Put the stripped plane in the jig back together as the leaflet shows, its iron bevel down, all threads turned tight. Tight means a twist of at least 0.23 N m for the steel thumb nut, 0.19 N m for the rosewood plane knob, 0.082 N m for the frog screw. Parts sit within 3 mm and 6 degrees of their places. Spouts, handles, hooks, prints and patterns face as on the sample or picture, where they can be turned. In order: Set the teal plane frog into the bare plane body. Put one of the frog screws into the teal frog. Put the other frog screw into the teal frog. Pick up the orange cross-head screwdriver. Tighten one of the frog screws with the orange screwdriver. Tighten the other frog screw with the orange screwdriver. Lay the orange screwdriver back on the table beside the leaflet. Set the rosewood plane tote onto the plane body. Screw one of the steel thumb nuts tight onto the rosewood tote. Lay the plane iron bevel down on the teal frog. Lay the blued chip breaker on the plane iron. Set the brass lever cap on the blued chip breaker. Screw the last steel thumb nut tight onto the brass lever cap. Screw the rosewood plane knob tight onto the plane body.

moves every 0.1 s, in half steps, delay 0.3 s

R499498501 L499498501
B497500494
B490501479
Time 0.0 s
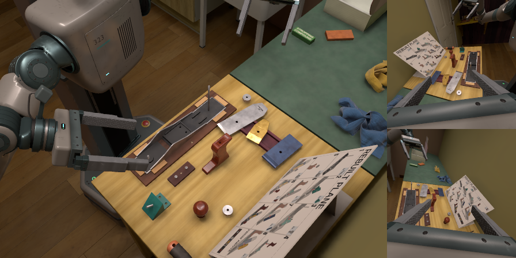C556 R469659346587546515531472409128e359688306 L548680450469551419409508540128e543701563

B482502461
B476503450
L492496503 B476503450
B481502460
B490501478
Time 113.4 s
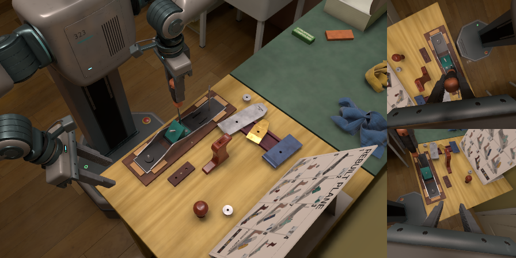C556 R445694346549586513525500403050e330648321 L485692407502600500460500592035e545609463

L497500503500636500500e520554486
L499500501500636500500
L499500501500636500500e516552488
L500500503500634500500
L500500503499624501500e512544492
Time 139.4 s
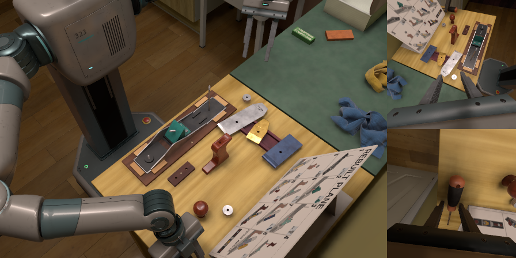C556 R498738296529591472570500571046e394661312 L545693443487587452404500527056e551652559

R465434530508518497500 L465518413500524500500
R460446536515528495500 L459522399500528500500
R457462537521536495500 L455524391499530499500e544466376
R458470535524538494500 L454526389499532499500
R458474535524540494500 L454526389499532499500
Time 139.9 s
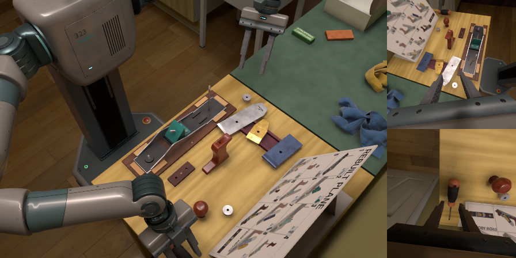C556 R493727300529592472573498568046e390656312 L541696433482587454407500537053e556648548

R460476536524540494500 L455526391500532500497
R460476536524540494500 L455524391499530499500
R461476535524540494500 L457524392499530499500e513502365
R460476536524540494500 L459522402497528500500e505504374
R460474536524542494500 L465518416499524501500e499504390
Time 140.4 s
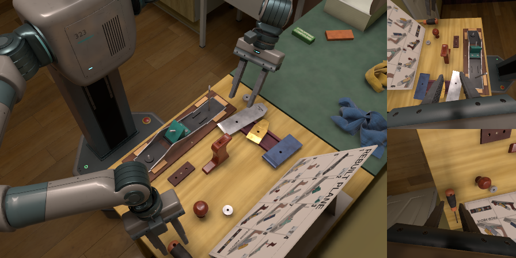C556 R484720309526595480591484539046e383654311 L531703406470587461420500560050e565643519

R461476538524542494500 L474514439499516499500e497506419
R462474536524540494500 L482508460499510499500
R464474538524540494500e462494501 L490502481499506499500
R462474536524540494500e463492502
R464474538524540494500
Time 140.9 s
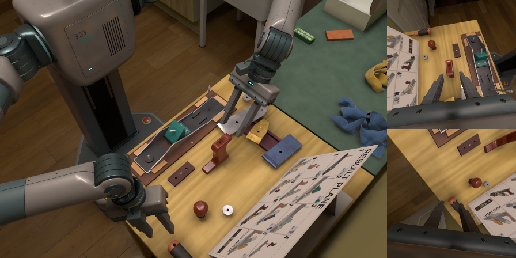C556 R475715317525596490597475505046e375653311 L523707386463587467433500574050e566643493

R462476536524540494500
R464476538525540493500
R464476535525540493500
R464474535524540494500
R464474535524540494500
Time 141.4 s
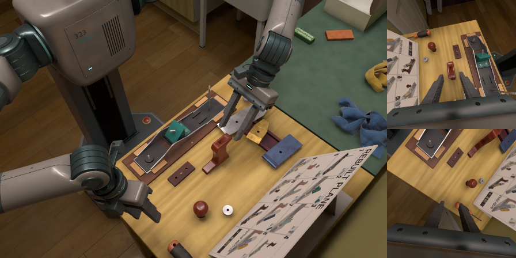C556 R467710324528596499591473470046e365651311 L522708384463587467434500575050e566643490

R464474538524540494500
R464474538522540493500
R465472536522540493500
R465472533524540494500
R464474535524540494500e450496514
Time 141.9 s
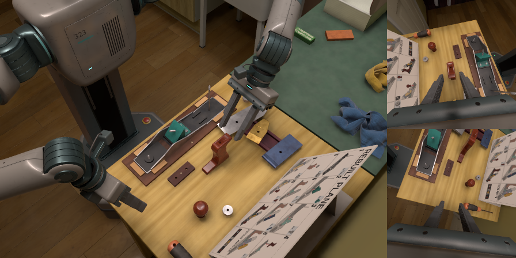C556 R460705331533594506577476441046e354652313 L522708384463587467434500575050e566643490

R464474535524540494500
R467474535524540494500
R467474535524538494500
R471476530521534495500
R475480526518530495500
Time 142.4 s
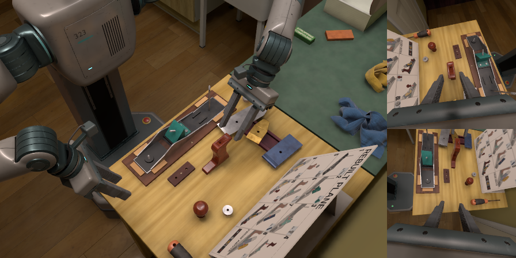C556 R452699339541591510553485417046e342651316 L522708384463587467434500575050e566643490

R479484521514524496500
R484488518511518497500
hold
R495496506503504500500
hold
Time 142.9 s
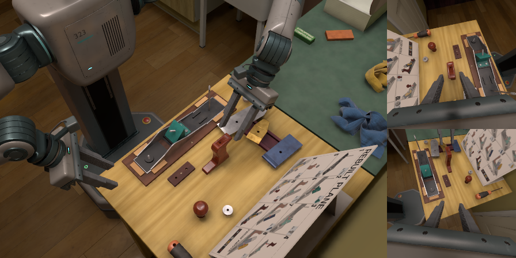C556 R445694345548587512528498404046e332652320 L522708384463587467434500575050e566643490

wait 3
R500498503
R502498504 L500498503
hold
R502498504
hold
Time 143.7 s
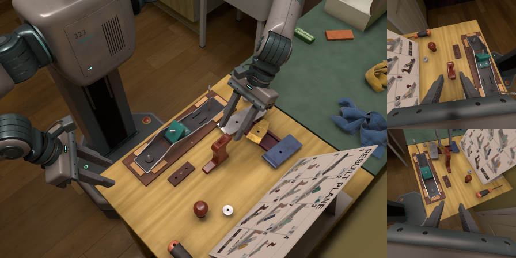C556 R445694346549586513525500403046e330652321 L522708384463587467434500575050e566643489

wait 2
L496510499
L491522495499500501500
L484536491
L481544488499498501500
L478550486
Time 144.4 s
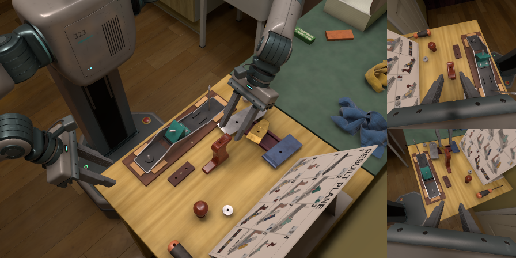C556 R445694346549586513525500403046e331652320 L522708384463587467434500575050e566644489

L479548484
L481540486
L485530490
L491518495
hold
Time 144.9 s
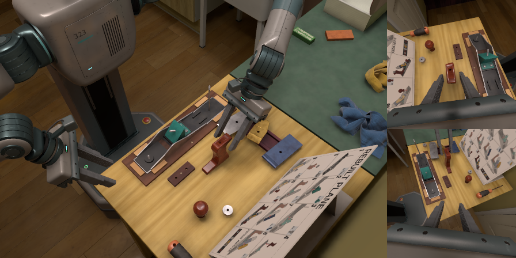C556 R445694346549587513525500403046e331652320 L518718381462586467434500575050e566649485

hold
L499498501500500500460
L500498503500500500460
L500498503500500500465
L500498503
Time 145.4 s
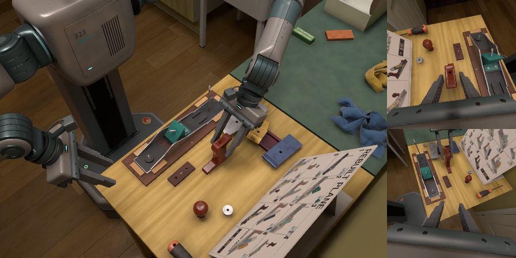C556 R445694346549586513525500403046e331652320 L516722379462586467434500575050e566651483

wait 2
L499486501
L500474503
L501452511e498472509
L501436525
L504422552500498500500
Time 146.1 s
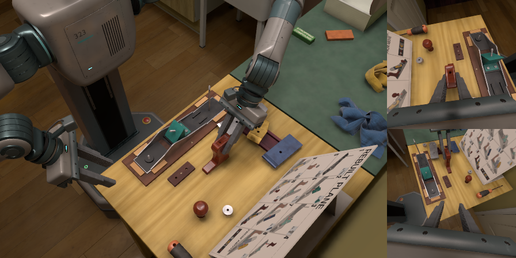C556 R445694346549586513525500403046e331652320 L516722379462587467434500575025e566651483

L506416575
L508414590500496500500
L508414596499496501500
L509414599500496500500e493470598
L508416596501496501500e490474596
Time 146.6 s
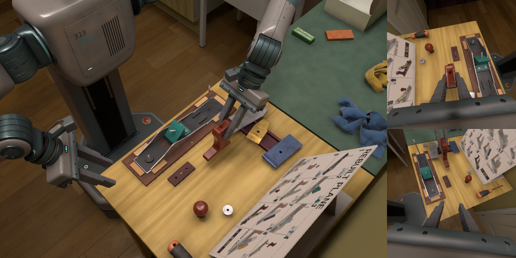C556 R445694346549586513525500403046e331652320 L517710385463587466433500574025e566643491

L507422589e488478586
R499498501 L506434578501498501500e487486574
L503450559
L502464540
L500480521
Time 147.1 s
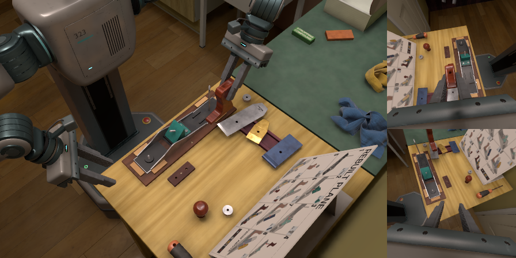C556 R445694346549586513525500403046e331652320 L519690407464587465430500572025e564637513

L498492509500500500500
hold
L499498501
hold
hold
